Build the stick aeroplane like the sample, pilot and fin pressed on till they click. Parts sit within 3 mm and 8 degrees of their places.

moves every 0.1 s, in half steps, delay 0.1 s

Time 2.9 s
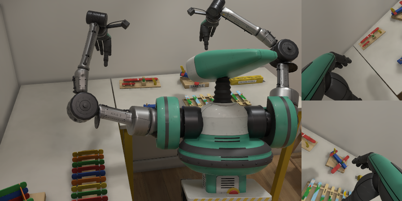C530 R564628609499600500497500600096t515488623i521606624m504606625r487607622l472604602e634621555 L455630562500600499502499400096t515512623i521394624m504394625r487393622l472396602e444641481

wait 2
L498506504500500496500
L496516510502500492500
L494528518502500488500e490528508
L497538526502502484500e488534512
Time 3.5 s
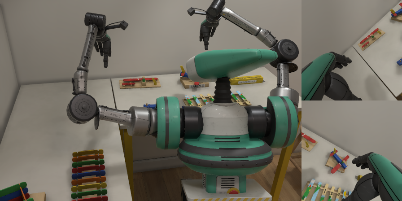C530 R564628610499600500498500600096t515488623i521606624m504606625r487607622l472604602e634621555 L455632564504600500502500400096t515512623i521394624m504394625r487393622l472396602e443643482

R500498498 L503546534500504480500e486542522
L515552544500508478500e483550534
L529556557500510476500e485550542
L547552563500512478500e487548552
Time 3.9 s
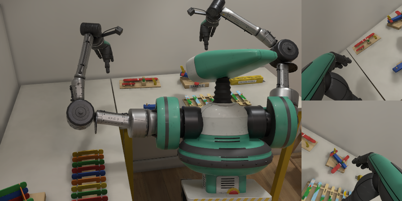C530 R564628609499600500498500600096t515488623i521606624m504606625r487607622l472604602e634621555 L457642572518598500498501400096t515512623i521394624m504394625r487393622l472396602e440651486

L563548567500516480500e491544562
L581542568500518484500e497536568
L593538564500520486500e501528572
L601528558500520490500e506522576
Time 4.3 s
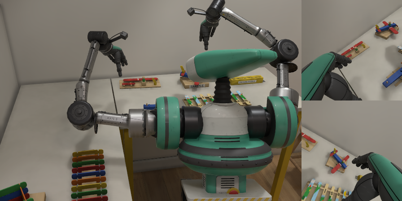C530 R564628609500600500498500600096t515488623i521606624m504606625r487607622l472604602e634621555 L472651586531595497486501401096t515512623i521394624m504394625r487393622l472396602e438660499

L601522550500520496500e511508572
L599518540500518500500e511488558
L589514530500516502500e509478540
L574508520500512504500e511478536
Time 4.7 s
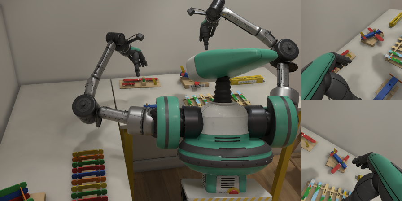C530 R564628610500600500498500600096t515488623i521606624m504606625r487607622l472604602e634621555 L493656596532594492472501404096t515512623i521394624m504394625r487393622l472396602e440662514

L556506513500510504500e511482532
L540504509500506502500e508490520
L520504504
L506500500
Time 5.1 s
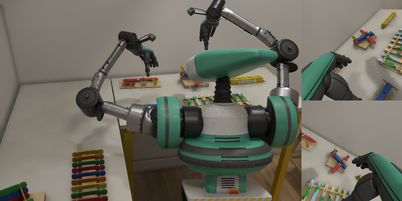C530 R564628609499600500497500600096t515488623i521606624m504606625r487607622l472604602e634621555 L504657598529595489466500406096t515512623i521394624m504394625r487393622l472396602e443659520

hold
L500498498
hold
R500494498 L500496498
R500478494502500500500e498488496 L500480496502500500500e504498506
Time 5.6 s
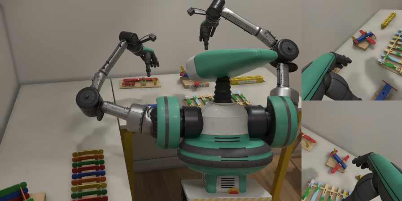C530 R564628609499600500498500600096t515488623i521606624m504606625r487607622l472604602e634621555 L504657598529595489466500406096t515512623i521394624m504394625r487393622l472396602e443658521

R500458492e496470492 L500458494e510488512
R500442490e496452486 L502442494502502502500e514476514
R500440492502500500500e494446484 L502440494e518470514
R500448500e492450486 L502448498e520474514
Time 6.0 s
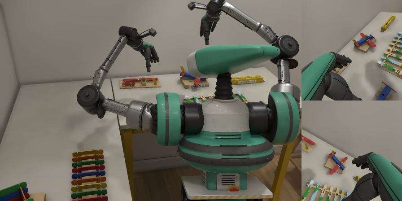C530 R564620608499600501498499600096t515488623i521606624m504606625r487607622l472604602e633615554 L504650598529595491466501406096t515512623i521394624m504394625r487393622l472396602e444656523

R500462508498500500500e494456488 L500460504e520478512
R500478510e500462492 L500476508498500500500e518482506
R500494508498500500500e502480498 L500494506e516498508
R500504504 L500504504e510508508
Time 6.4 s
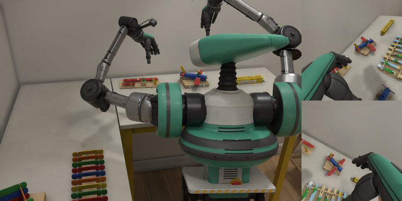C530 R564611609500600501498499600096t515488623i521606624m504606625r487607622l472604602e632605551 L504641598529595490466501406096t515512623i521394624m504394625r487393622l472396602e448651525

hold
hold
L502492498500500500500
hold
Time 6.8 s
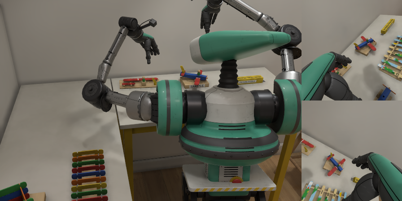C530 R564613610500600500498500600096t515488623i521606624m504606625r487607622l472604602e632605551 L504642599529595489466500406096t515512623i521394624m504394625r487393622l472396602e449652526

B501499504
R500498500 L500500500 B502498514
B505497526
B507496538
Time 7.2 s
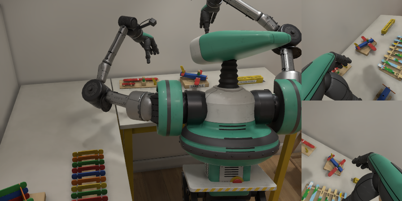C530 R562612610499600501496499600096t515488623i521606624m504606625r487607622l472604602e631605553 L502641598529595490467500406096t515512623i521394624m504394625r487393622l472396602e449652525

B509495549
B511494558
B512493566
B514492573
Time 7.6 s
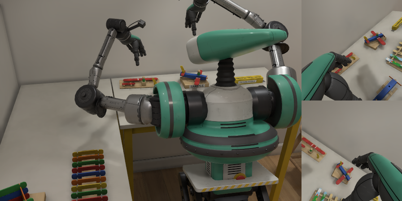C530 R544612611499600501483499599096t515488623i521606624m504606625r487607622l472604602e621605564 L487641592530595494480500402096t515512623i521394624m504394625r487393622l472396602e444652512

B515491578
B515491581
B515491582
B515492581
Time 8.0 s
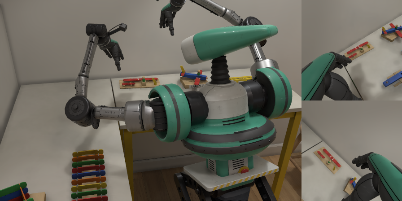C530 R516612609499600500462499592096t515488623i521606624m504606625r487607622l472604602e601605579 L464641577531595501502500400096t515512623i521394624m504394625r487393622l472396602e440652490

B515492579
B514492574
B513492568
B511493560
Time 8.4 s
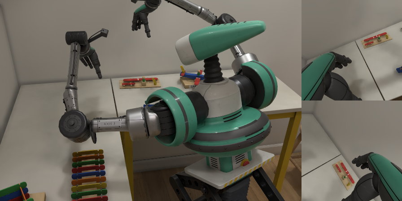C530 R487612600499600500442499581096t515488623i521606624m504606625r487607622l472604602e577605590 L444641557530595508525500403096t515512623i521394624m504394625r487393622l472396602e440652467

B510495551
B508496541
B505497529
B503498517
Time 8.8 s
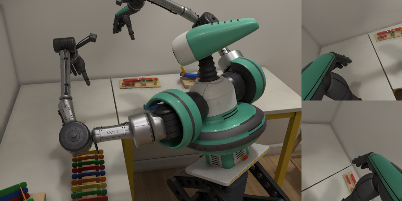C530 R470612590499600500430499571096t515488623i521606624m504606625r487607622l472604602e560605595 L434641542529595512539500408096t515512623i521394624m504394625r487393622l472396602e443652452

hold
hold
hold
hold
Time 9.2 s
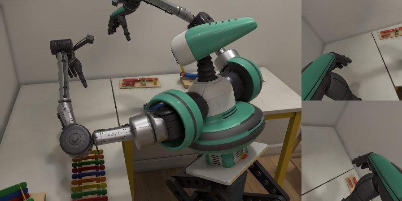C530 R467612588499600500428499569096t515488623i521606624m504606625r487607622l472604602e556605595 L432641538528595513542500409096t515512623i521394624m504394625r487393622l472396602e444652449

hold
Li499500500m500504500
Li498500500m500524497r500516501l500505502
Li496500500m501550480r500543492l502529507
Li495500500m502554456r502561465l506557491
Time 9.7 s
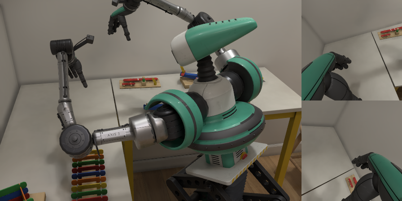C530 R467612588499600500428499569096t515488623i521606624m504606625r487607622l472604602e556605595 L432641538528595513542500409094t515512623i520394624m504411624r487404623l472400604e444652449

Lm502532457r503546448l507557463
Lm501511475l504531455
Ll500507469
Lm500501495l500500490
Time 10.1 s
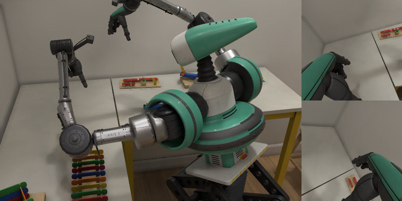C530 R467612588499600500428499569096t515488623i521606624m504606625r487607622l472604602e556605595 L432641538528595513542500409071t515512623i515396624m506456578r490460571l478462567e444652449

Lm500500496r500499496l501499495
hold
Ri501500500m501500500r500484501l500495502 Lr500500498l500499499
Ri502500500r500456492l502471507 Lr500500499l500500499
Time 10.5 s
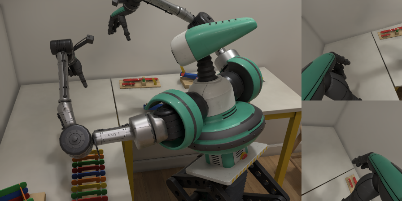C530 R467612588499600500428499569096t515488623i521606624m504606625r487606622l472604602e556605595 L432641538528595513542500409071t515512623i515396624m506456574r490460567l479461560e444652449

Ri502500500m502500500r502439465l506443491 Ll500501500
Rr503454448l507443463 Ll501500500
Rl504469455
Rr501497482l500494469
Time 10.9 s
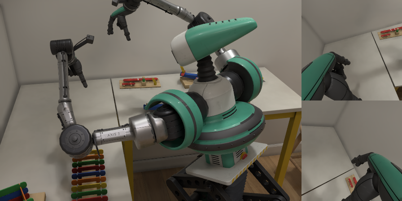C530 R467612588499600500428499569096t515488623i523606624m506606625r490540579l479539581e556605595 L432641538528595513542500409071t515512623i515396624m506456574r490460566l479461560e444652449

Rl500500490
R500502502t500501500i500495501m500498500r500501496l501501495 Lt500498501i500502501
R503524526500506500500t500507501i500490501m500493500r500501496 Lt500493501i500507501
R509552556500514500500t500511501i500486501m500488500 Lt500488501i500512501
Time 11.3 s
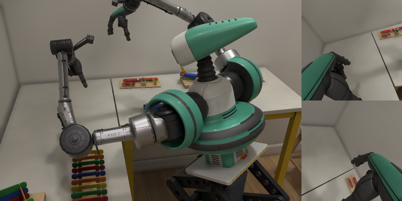C530 R467612589499600500428499569096t515489623i523602625m506605625r490540568l479539560e556605595 L432641538528595513542500409069t515511623i515398625m506456574r490460566l479461560e444652449

R512570578500518500500t500515501i501488500m500488500 Lt500486501i500512500
R514574582500518500500t500512500i501489500m500488500 Li500511500
R512574580500518500500t500512500i500489500m500488500 Li500511500
R512572578500518500500t500513500i500488500m500488500 Lt500497498i500511500
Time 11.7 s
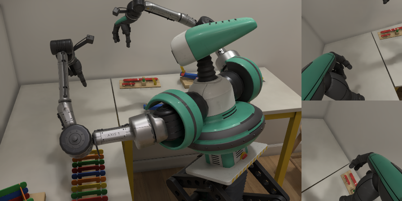C530 R469627604499600500437499578067t515505624i524585626m506589625r490540566l479540559e561611603 L432641538528595513542500409046t515496625i515414626m506456574r490460566l479461560e444652449

R512572578500518500500t500513500i500488500m500488500 Lt500492500i500511500
R512572580500520500500t500511500i500488500m500488500 Lt500489500i500512500
R512572580500520500500t500509500i500494500m500488500 Lt500489500i500512500
R512572580500518500500t500508500i500495500m500495500 Lt500491500i500513500
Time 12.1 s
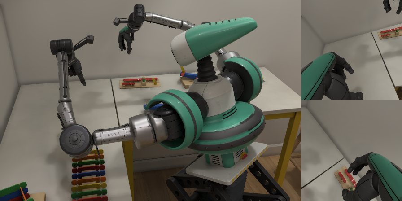C530 R471642621499600500449499586037t515520624i524570626m506573625r490540566l479540559e566619608 L432641538528595513542500409029t515487625i515429626m506456574r490460566l479461560e444652449

R512574580500518500500t500503500i500498500m500496500 Lt500490500i500506500
R512574580500518500500i500498500 Lt500489500i500507500
R510572578500518500500t501510497i499494498m500493498r500500498l500500499 Lt500488500
R510572578500520500500t500502500i500500499m500499500r499500500l500499500 Lt500492499i500504499
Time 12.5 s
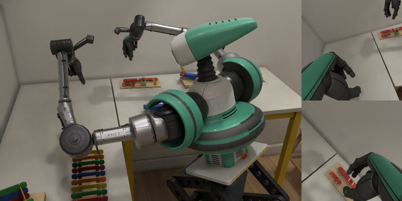C530 R474658638500600500460500592028t515525624i524567626m506568625r490540566l479540559e568626612 L432641538528595513542500409012t515474625i515439626m506456574r490460566l479461560e444652449

R512572580502520500500i500502500 Lt501485495i503516494m500500499r500500498l500500499
R512572580502518500500r500500501l500500501 Lt500497500i500500499m500500501r499500500l499500500
R512574578502518500500 Lt500494498i501505498m500500499r500500499
R511576572502520500500t500499500 Lt502483494i503515493m500500497r500500498l500500498
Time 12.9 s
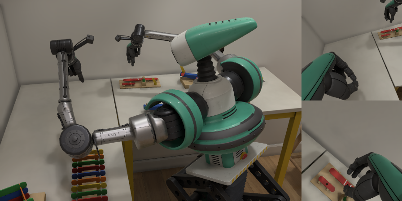C530 R476673655500600500473500596025t515527624i524567625m506567625r490540566l479539559e567633613 L432641538528595513542500409000t516464623i517447623m506456574r490460566l479461559e444652449

R507574554500522500500 Lt504470484i506529483r500500497
R503570532500522500500 Lt503475488i505523487m500500497r500500497l501499497
R502546514502516500500 Lt499506503i498489504m500500502r500500502l500500502
R502520504 Lt500508503r500500502l500500502
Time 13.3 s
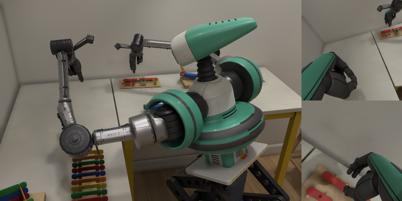C530 R478688665500600499488501599026t515526624i524567625m506567625r490540566l479539560e562639612 L432641538528595513542500409000t515459622i517451622m506456571r490460563l479460557e444652449

Lt500507502i499490503r500500502
Lm500500502r500500501l500500501
Lt500501500i500498500r500500501
hold
R500506500
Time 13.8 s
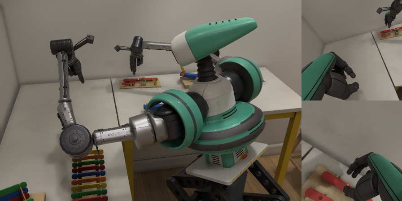C530 R478689665500600500489500599026t515526624i524567625m506567625r490540566l479539560e562640612 L432641538528595513542500409003t515466624i516440626m506456574r490460566l478461559e444652449

R504524498500502502500 Lt500499500
R506540498
R506544500498500502500
R502536500
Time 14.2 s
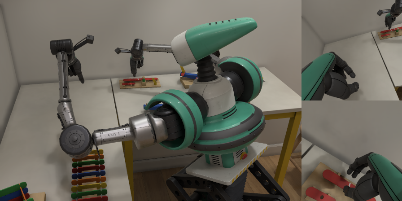C530 R478694665500600500490500600026t515526624i524567625m506567625r490540566l479539560e563642612 L432641538528595513542500409003t515466624i516440626m506456575r490460566l478461560e444652449

R500526498
R498514498
R500506500
hold
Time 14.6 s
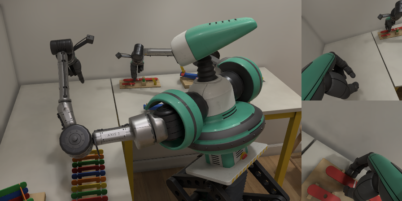C530 R478700665499600499490500599026t515526624i524567625m506567625r490540566l479539560e563645612 L432641538528595513542500409003t515466624i516440626m506456575r490460566l478461560e444652449

hold
Rt500505500i500496500m500495500
hold
Rt500505500i500496500m500495500
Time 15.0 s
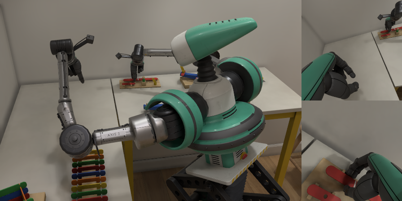C530 R478700665499600499490500599022t515528624i524565625m506565626r490540566l479539560e563645612 L432641538528595513542500409003t515466624i516440626m506456575r490460566l478461560e444652449

Rt500499500i500496500m500500499
Rt500502499i500499500m500498499
Rt500507498i500499499m500496498r500500499l500500499
Rt501510498i499498499m500495499r500500497l501500497
Rt501508498m500496499
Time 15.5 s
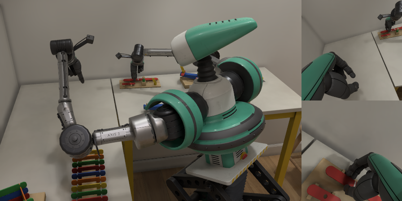C530 R478700665499600499490500599019t515529624i524563625m506563625r490540566l478539559e563645612 L432641538528595513542500409003t515466624i516440626m506456575r490460566l478461560e444652449

Rr500500497l501500497
Rt500504499i500499500m500497499r500500497
Rt500505499i500499500r500500497l500500498
Rr500500497l500500498
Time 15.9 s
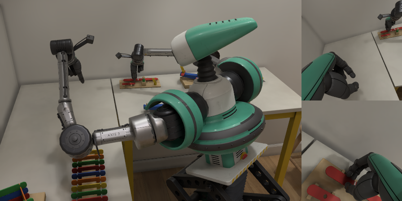C530 R478700665499600500490500599012t515534623i523561625m506561625r490540562l479539556e563645612 L432641538528595513542500409003t515466624i516440626m506456575r490460566l478461560e444652449

Rr500500497l500501498
hold
Rr500501498l500501498
hold
hold
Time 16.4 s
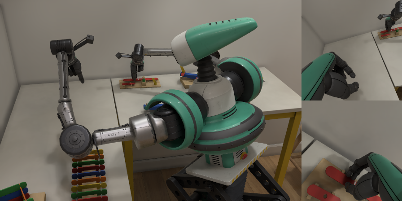C530 R478700665499600500490500599012t515535623i523561625m506561625r490540558l478541552e563645612 L432641538528595513542500409003t515466624i516440626m506456575r490460566l478461560e444652449

Rr500501499l500501499
R500502500
R500494500
R502480498r499501499
R506458494
R512432488r499501499
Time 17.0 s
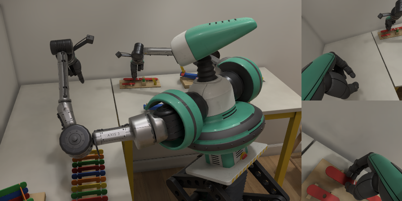C530 R479697665499600499490501599009t515537623i523561625m506560624r490542556l478542551e563644612 L432641538528595513542500409003t515466624i516440626m506456575r490460566l478461560e444652449

R520410480t500503500i500498500m500498500r500501499
R529398475t499495502i501502501m500502501r500499504l501498504
R522426480t499499502i501498501m500498501r500498510l501497509
R510468490t500501501i501497500m500497501
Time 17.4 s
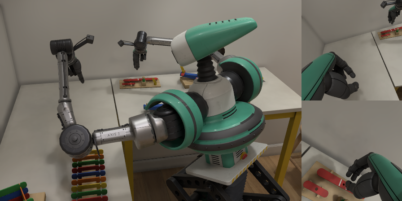C530 R483679661498600500490500599008t515537624i523561625m506559625r490541559l479540553e569637614 L432641538528595513542500409003t515466624i516440626m506456575r490460566l478461560e444652449

Ri500495500
Rt500505500i500495500m500495500
Ri500495500m500495500
R500498500t500503500i500494500
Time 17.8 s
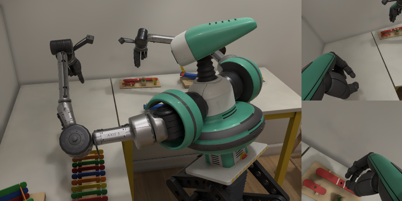C530 R484678660499600499490500599000t515541624i524555626m506554625r490540566l479539560e570635614 L432641538528595513542500409003t515466624i516440626m506456575r490460566l478461560e444652449

R500498500t500504499i499497499m500498499l500500499
Rt501508497i499496498m500496498r500500497l500500498
R498504502t501509497i499496498m500496498r500500498l501500498
R492522508500498500500t501502499i500501500m500501499
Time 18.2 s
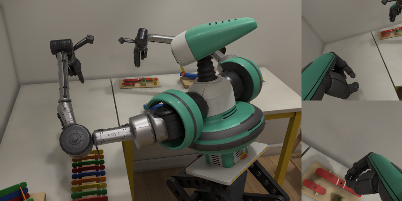C530 R483678660499600499490500599000t515543624i524552625m506551625r490540564l478539559e570635614 L432641538528595513542500409003t515466624i516440626m506456575r490460566l478461560e444652449

R484544514500496500500t500491500i500509500m500509500r500500501l501500501
R478558520502496500500t500484501i501514501m500515501r500500502l500500501
R478556520502496500500t500484501i500513501m500513501
R486534512i500508500
